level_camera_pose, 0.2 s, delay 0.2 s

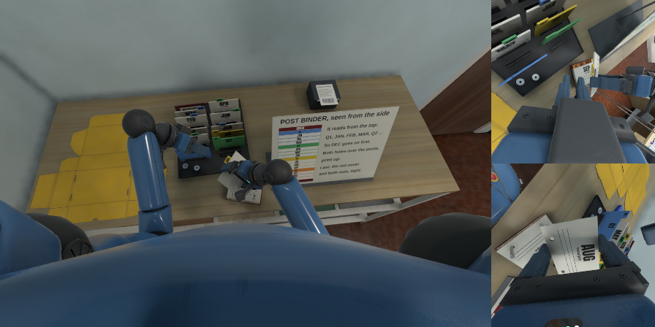R -38 727 275, -56 79 25, -69 -61 39, 89. L -147 655 342, 53 84 12, 74 -40 -54, 15. Base. Head 0 66. Camera 855, 0 91 41, 100 0 0
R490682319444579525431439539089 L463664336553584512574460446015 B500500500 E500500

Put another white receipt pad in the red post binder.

R494686321472594517455471585079 L453672354529596507555490417015
